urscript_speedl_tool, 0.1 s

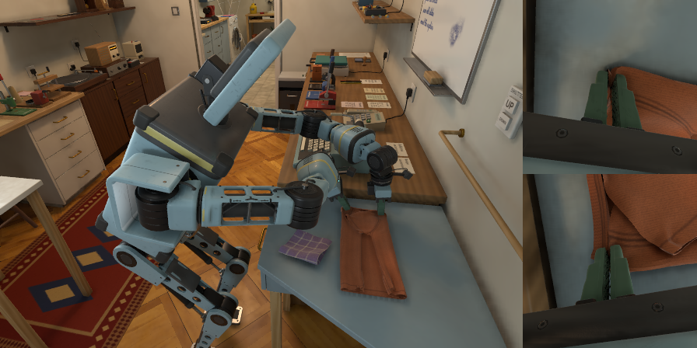R 281 700 848, 52 85 -12, -18 -3 -98, 4. L 395 702 820, 14 99 -6, -20 -3 -98, 7. Base. Camera 1459, -2 55 84, 100 4 0

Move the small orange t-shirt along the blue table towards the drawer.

speedl(in_tool([0.026, 0.018, -0.042, 0.00, 0.00, 0.00]), a=5) # right
rq_move(255) # right
speedl(in_tool([0.007, 0.019, -0.050, 0.00, 0.00, 0.00]), a=5) # left
rq_move(238) # left
set_base([0.000, 0.000, 0.00])
